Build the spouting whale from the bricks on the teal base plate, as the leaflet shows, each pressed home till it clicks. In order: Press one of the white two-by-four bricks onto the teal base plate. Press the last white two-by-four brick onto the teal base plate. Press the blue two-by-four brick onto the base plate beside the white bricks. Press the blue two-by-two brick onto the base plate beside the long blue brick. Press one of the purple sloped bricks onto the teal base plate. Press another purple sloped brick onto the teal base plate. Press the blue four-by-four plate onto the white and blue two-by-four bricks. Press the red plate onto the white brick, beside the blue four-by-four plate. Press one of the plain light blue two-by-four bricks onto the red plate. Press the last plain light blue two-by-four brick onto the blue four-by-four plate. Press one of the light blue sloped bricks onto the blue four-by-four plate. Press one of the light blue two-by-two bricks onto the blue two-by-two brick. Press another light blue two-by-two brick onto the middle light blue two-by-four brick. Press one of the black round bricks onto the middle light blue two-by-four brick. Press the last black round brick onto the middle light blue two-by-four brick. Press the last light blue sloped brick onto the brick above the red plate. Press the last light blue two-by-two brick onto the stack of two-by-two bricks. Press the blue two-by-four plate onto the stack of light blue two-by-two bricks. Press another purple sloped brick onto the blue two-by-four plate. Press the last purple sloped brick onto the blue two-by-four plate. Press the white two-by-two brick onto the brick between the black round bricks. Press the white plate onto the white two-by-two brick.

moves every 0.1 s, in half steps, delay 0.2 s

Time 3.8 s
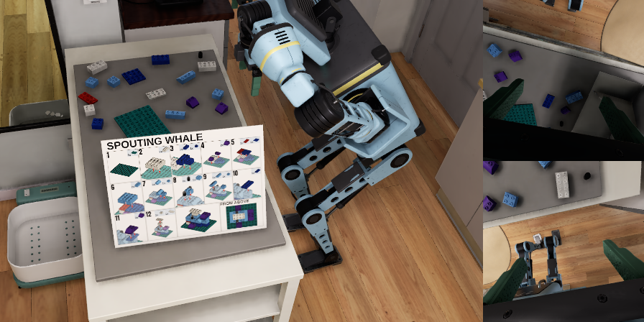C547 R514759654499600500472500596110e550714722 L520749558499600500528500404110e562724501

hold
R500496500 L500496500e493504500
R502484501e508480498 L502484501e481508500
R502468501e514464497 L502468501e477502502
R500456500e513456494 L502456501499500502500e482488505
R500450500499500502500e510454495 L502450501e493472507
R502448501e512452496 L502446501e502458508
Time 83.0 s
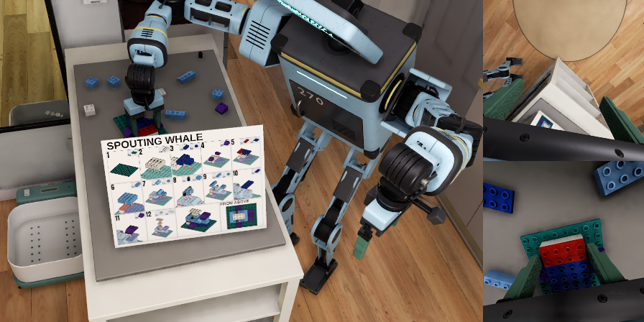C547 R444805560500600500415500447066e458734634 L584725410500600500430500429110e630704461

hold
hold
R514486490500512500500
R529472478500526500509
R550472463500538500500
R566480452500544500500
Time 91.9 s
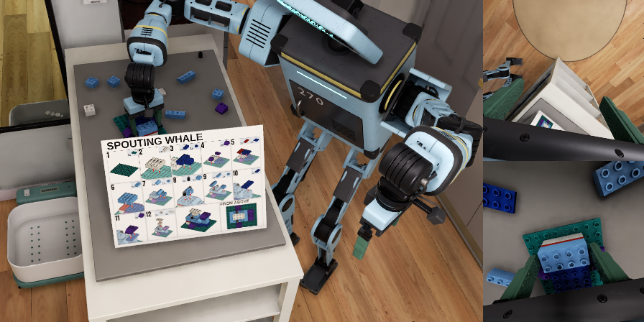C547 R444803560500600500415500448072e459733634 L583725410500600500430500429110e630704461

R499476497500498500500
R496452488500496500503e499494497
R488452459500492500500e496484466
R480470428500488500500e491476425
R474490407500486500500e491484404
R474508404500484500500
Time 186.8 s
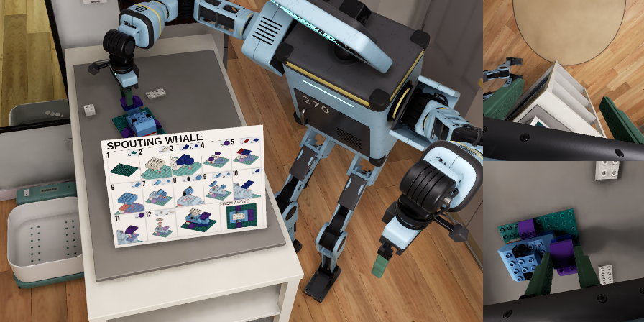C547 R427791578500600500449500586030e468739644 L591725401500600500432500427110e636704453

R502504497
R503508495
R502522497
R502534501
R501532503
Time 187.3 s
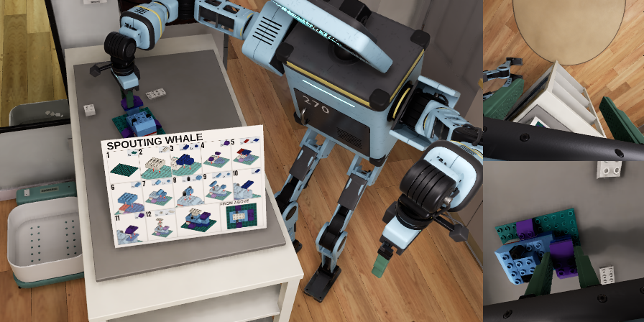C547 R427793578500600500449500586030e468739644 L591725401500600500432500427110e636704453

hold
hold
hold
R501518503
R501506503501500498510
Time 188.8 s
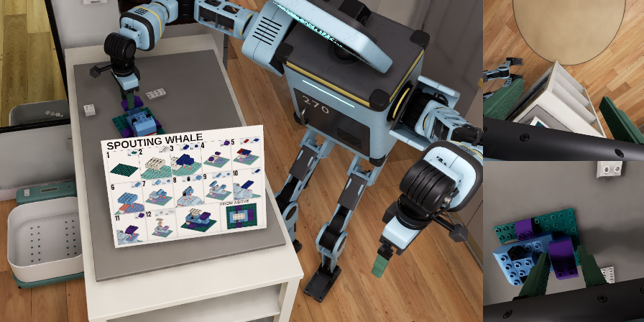C547 R427792578500600500449500586040e468739644 L591725401500600500432500427110e636704453

R416502520500510500500
R413520520500510500500e482482458
R415532521502510501500
R418540521502510501500
R430548517501508503500
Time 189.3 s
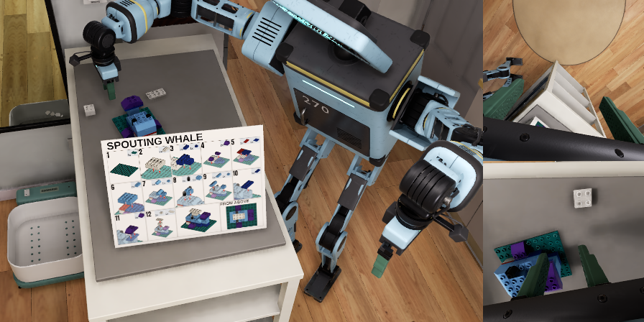C547 R408789582501600500455500589043e464732633 L591726401500600500432500427110e636704453

R446554513501508503500
R466550509499510502500
R482540505499510502500
R493524503
hold
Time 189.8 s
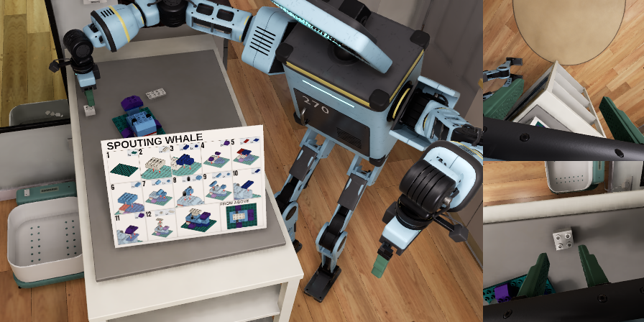C547 R393801586500600500463500593043e460734622 L591725401500600500432500427110e636704453

hold
hold
R498514499
R498526496501502498500
R498534496
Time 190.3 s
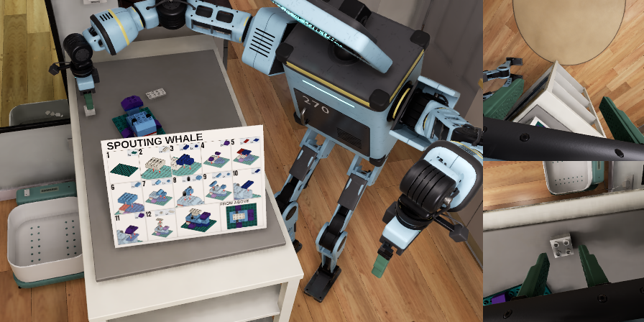C547 R393803586499600500465500594043e460734622 L591725401500600500432500427110e636704453

R499536497
R500522500
R500508500
hold
R502500501500500500460
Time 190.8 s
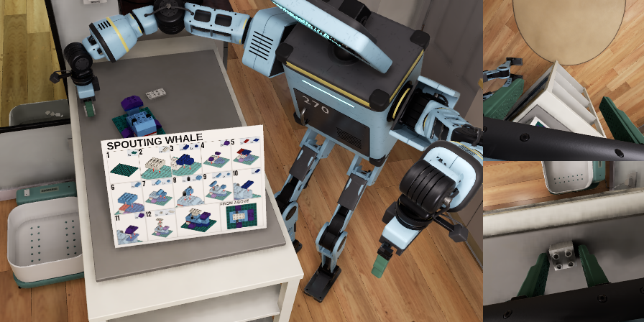C547 R393811585500600500466500594043e459737619 L591725401500600500432500427110e636704453

R500500500500500500460
R500500500500500500462
hold
hold
hold
R500476500
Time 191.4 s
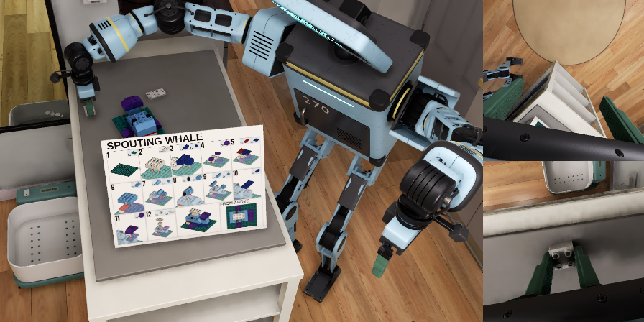C547 R393811585500600500466500594030e459737619 L591725401500600500432500427110e636704453

R501450498
R508428495500498500500
R517418492500494500500
R536420485500492500500
R556428476500492500500
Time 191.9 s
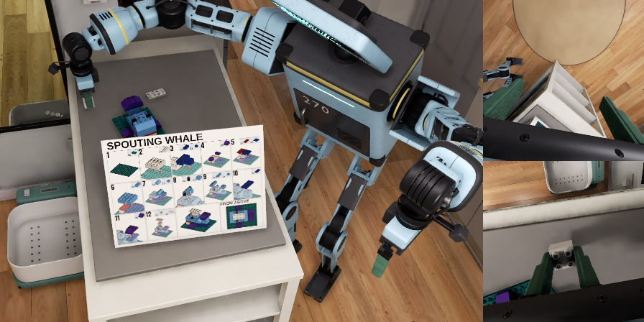C547 R394799585500600500464500593030e460733621 L591725401500600500432500427110e636704453

R570446469500492500500
R580464464501492498500
R587476461499492497500
R587484461499492497500e507516526
R589488462498492499500
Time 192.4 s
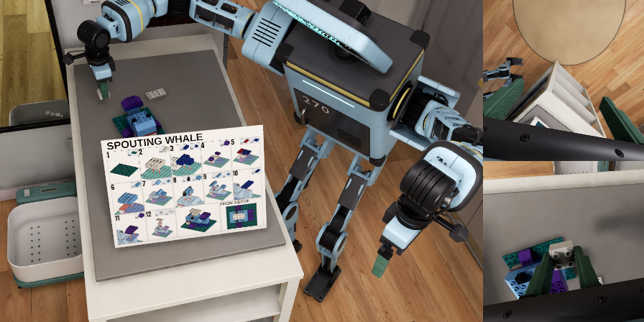C547 R411784577499600501457499590030e464729633 L591725401500600500432500427110e636704453

R588492464500492500500
R579496466500492500500
R566506471499494497500
R541518481499494497500
R520526491
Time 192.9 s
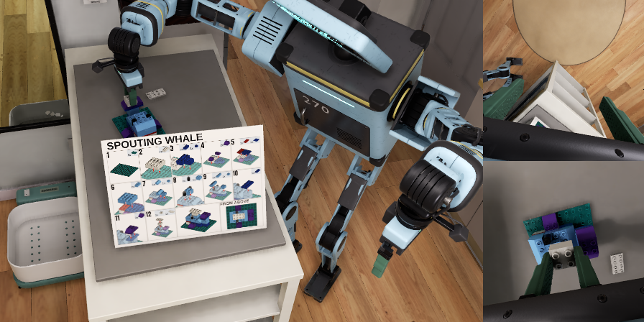C547 R434781567499600500451499587030e466732638 L591725401500600500432500427110e636704453

R507520497
hold
R500500500500498500500
hold
hold
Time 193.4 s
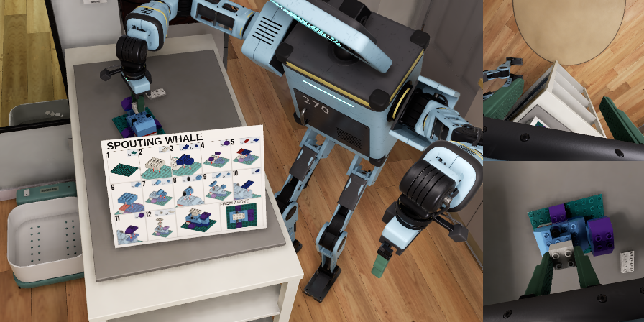C547 R438786565500600500449500586030e466732638 L591725401500600500432500427110e636704453

R502522501
R503542502
R503538502
R502520501
R501510503
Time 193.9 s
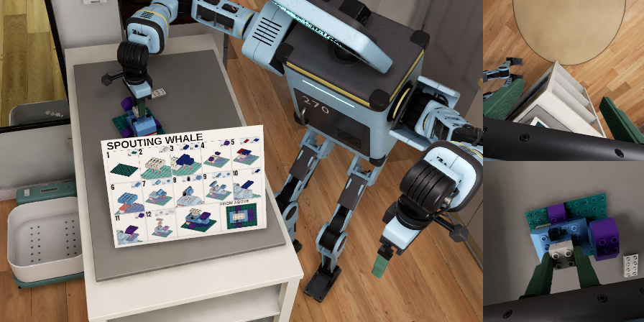C547 R438792566500600500448500586030e466734638 L591726401500600500432500427110e636704453

R498504503
R496504500
R497504498
R499504497
R502506497
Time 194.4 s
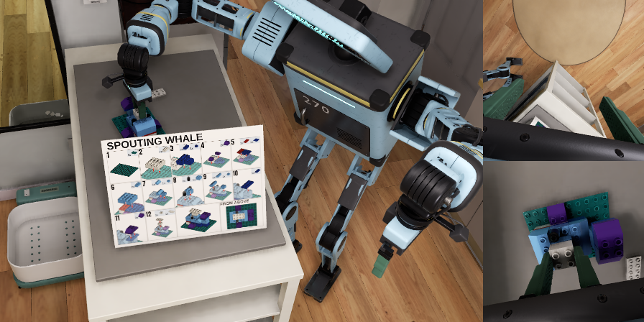C547 R438793566500600500448500586030e466734638 L591725401500600500432500427110e636704453

R501520498
R500536500
R500532500
R499534502
hold
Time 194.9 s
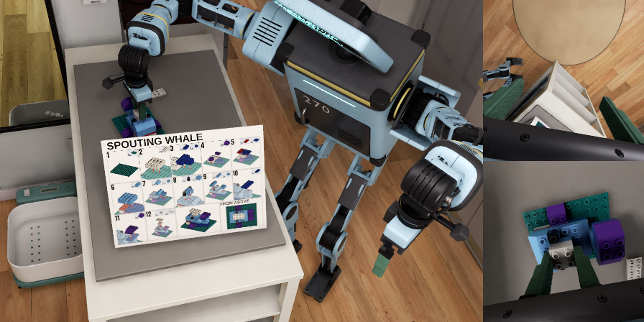C547 R438793566499600500448499586030e465733637 L592725401500600500432500427110e636704453

hold
R500518500
R500506500499500497510
R500502500
R500498500
hold
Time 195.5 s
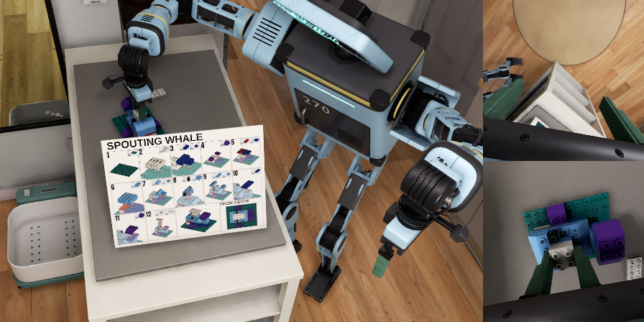C547 R438794566500600500448500586040e466734638 L591726401500600500432500427110e636704453

hold
hold
hold
hold
hold
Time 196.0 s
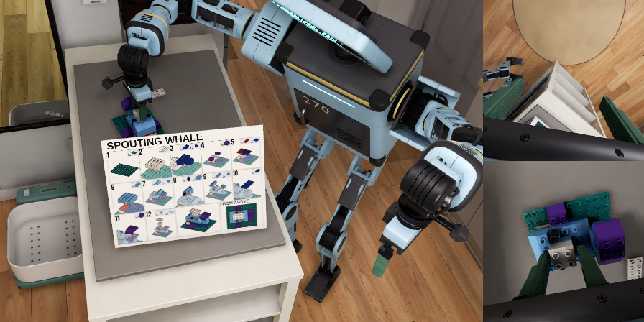C547 R438793566500600500448500586040e466734638 L591725401500600500432500427110e636704453

R501474506
R501450517
R505458551
R512484589500500500503
R512508607
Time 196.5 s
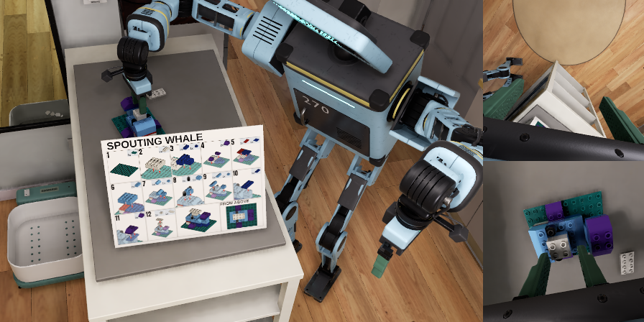C547 R439786569500600500448500585040e466734640 L591725400500600500432500427110e636704453

R512522610e553606565
R513530609e562590562
R513536609e570566562
R511544597e567534558
R510552585e563512553
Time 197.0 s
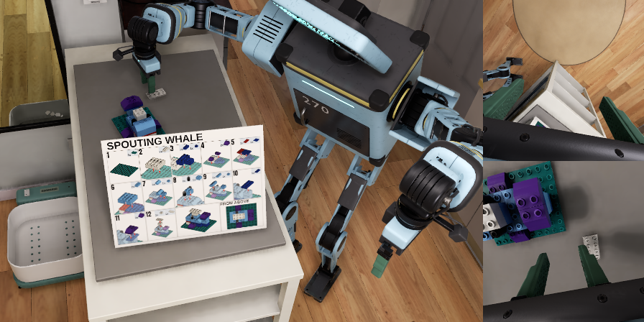C547 R442790596499600499448501585043e480759658 L591726401500600500432500427110e636704453

R506552556e546494539
R502546530
R501530510
R499510502
hold
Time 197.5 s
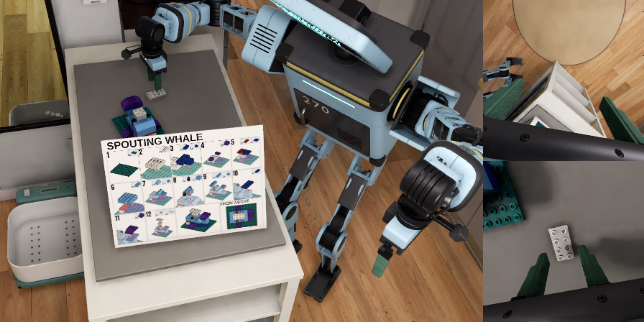C547 R444803612500600500448500585043e494763669 L591726401500600500432500427110e636704453

hold
R501512498
R502526497
R502532497
R502530497
R501526498
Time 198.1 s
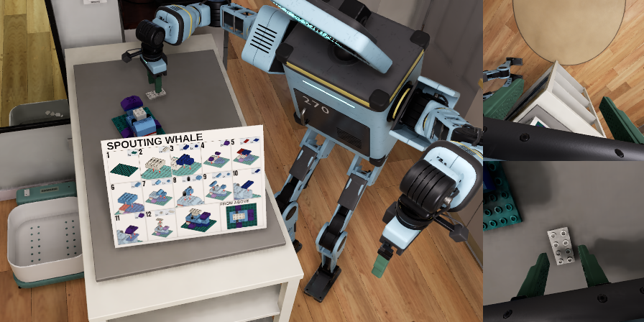C547 R444806612500600500448500585043e495764670 L591725401500600500432500427110e636704453

R502524501
R500514500
hold
R500500500
R500500500501500498460
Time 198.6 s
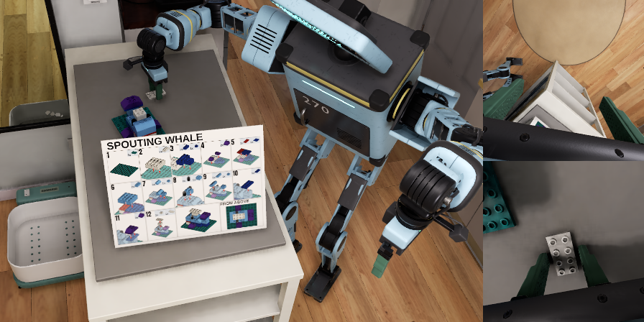C547 R444813611500600500448500585043e495765670 L591725401500600500432500427110e636704453

R500500500501500498460
R500500500500500500460
hold
hold
hold
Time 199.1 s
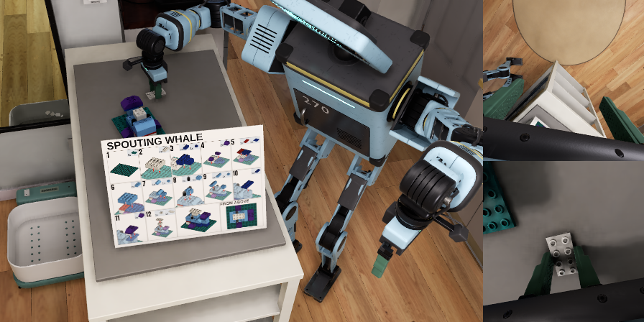C547 R444813611500600500448500585030e495764670 L591725401500600500432500427110e636704453

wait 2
R500472500
R499442497500494500500
R498416484500468500500
R495408471500440500500
R490414446500428500500
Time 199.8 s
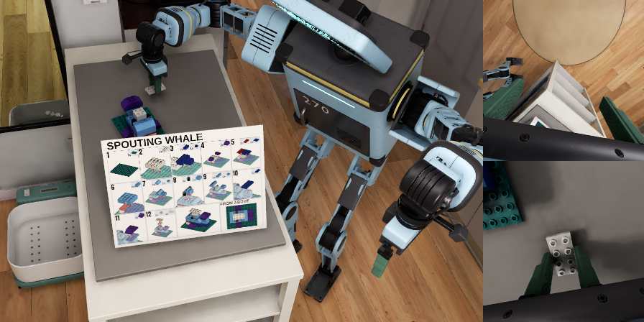C547 R444804611500600500444500583030e495764669 L591725401500600500432500427110e636704453

R488430423501426498500
R486452408501426498500
R485470398498426499500
R486480393498426499500
R486486396498428499500
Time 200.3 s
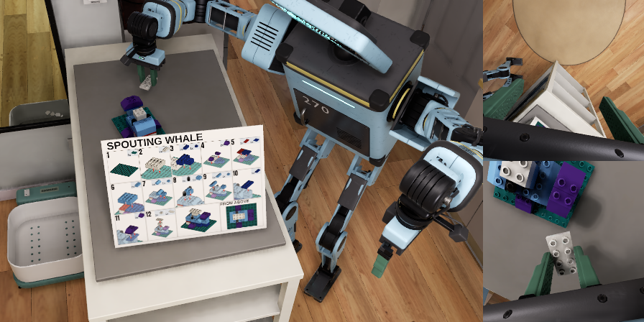C547 R441785590500600501403500523030e476750656 L591725401500600500432500427110e636704453

R486492400497426501500
R488502416497430501500
R491516444498440499500
R495526471498452499500e488496478
R498520492499474502500e495508492
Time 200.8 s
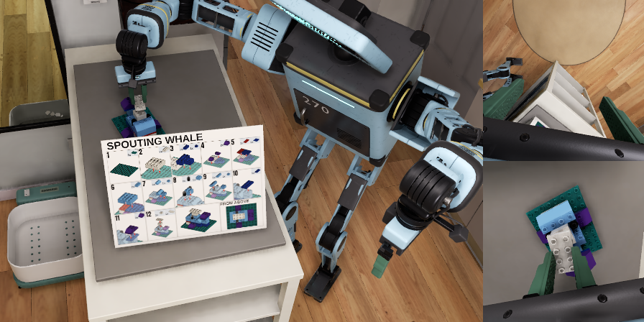C547 R438784566500600501409500459024e465736638 L591726400500600500432500427110e636704453

R500508500
R500500500
hold
hold
R505502503501500498500
R508502505499500497500
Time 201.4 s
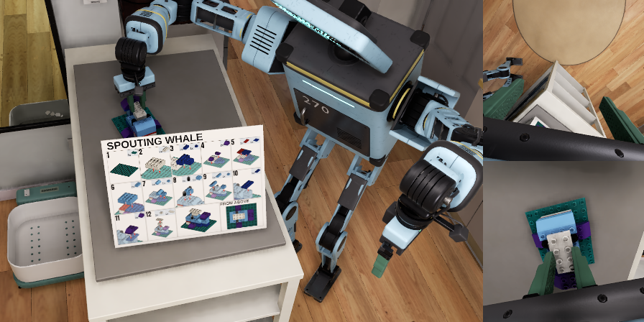C547 R437787565499600500414499449024e465737637 L591725401500600500432500427110e636704453

R505504503
R502506501
R502506501
hold
hold
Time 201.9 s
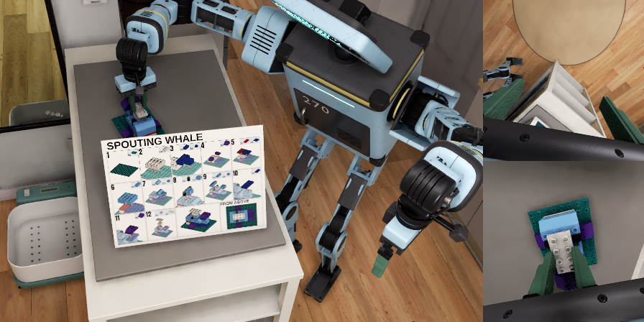C547 R438788565501600500414500449024e465737638 L591725401500600500432500427110e636704453

R499502502
R497502501
R497502498
R499502497
R502506497
R503522499
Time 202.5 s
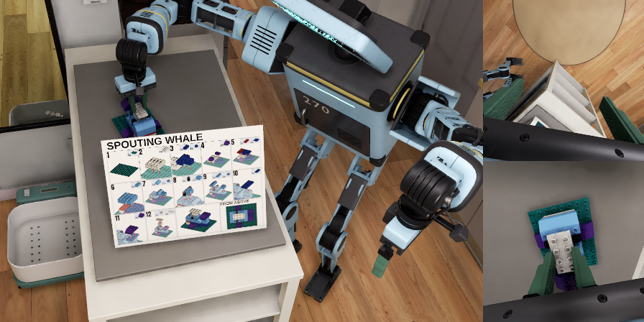C547 R438788565501600500414501449024e465737638 L591725401500600500432500427110e636704453

R502538501
R501534503
hold
hold
hold
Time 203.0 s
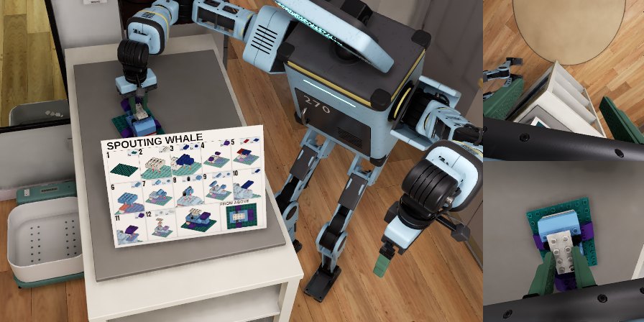C547 R438789565499600499414499449024e465737638 L592726401500600500432500427110e636704453

R500518500
R500506500502500497510
R500502500
R500498500
hold
hold
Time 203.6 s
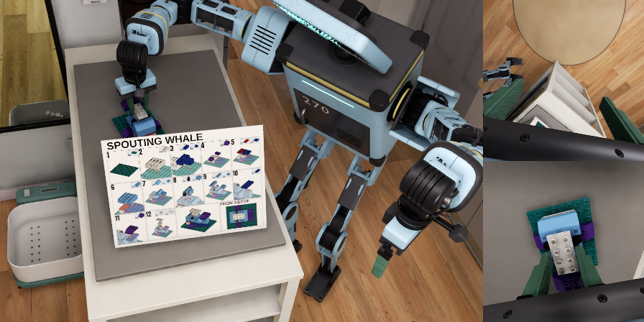C547 R438789565500600500414501449034e465737638 L591726401500600500432500427110e636704453

hold
hold
R506480502
R515456503500500500536
R530440505
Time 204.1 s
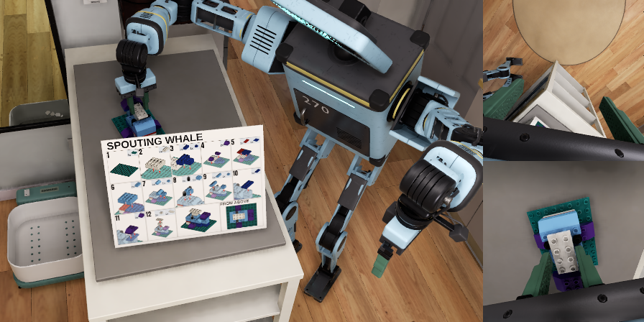C547 R438789565501600500414501449034e465737638 L591725401500600500432500427110e636704453

R545434508
R558434509
R565438511
R563446512
R559454512
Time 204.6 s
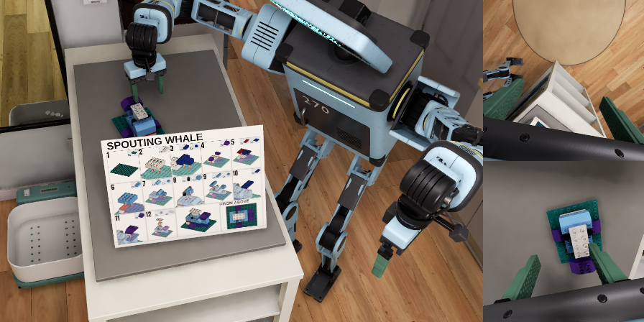C547 R448773567500600500414500449070e467736640 L591725401500600500432500427110e636704453

R548464510
R536472507
R518484502
hold
R500500500
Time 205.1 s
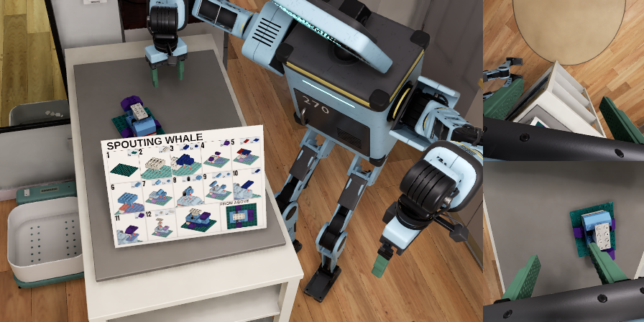C547 R462762570500600500414500449070e468734642 L591725401500600500432500427110e636704453

hold
hold
hold
hold
hold
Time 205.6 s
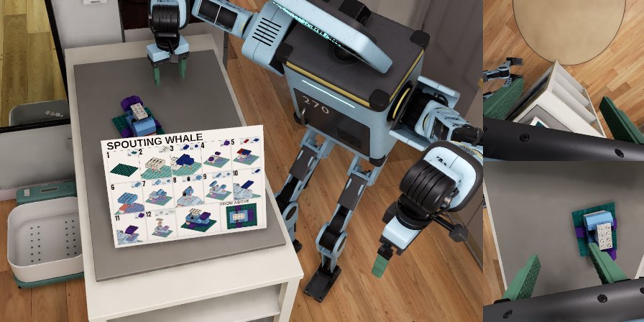C547 R463761570500600501414501449070e468734642 L591725401500600500432500427110e636704453

hold
hold
hold
hold
hold
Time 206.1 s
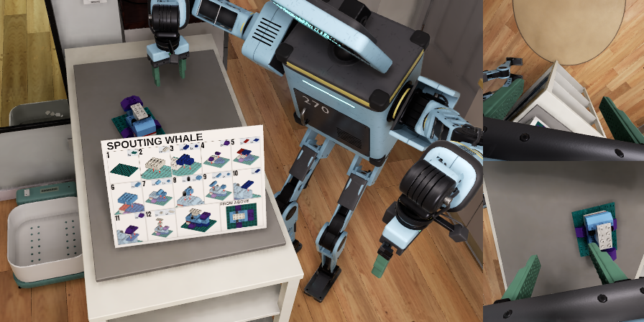C547 R463761570500600501414501449070e468734642 L591725401500600500432500427110e636704453

done
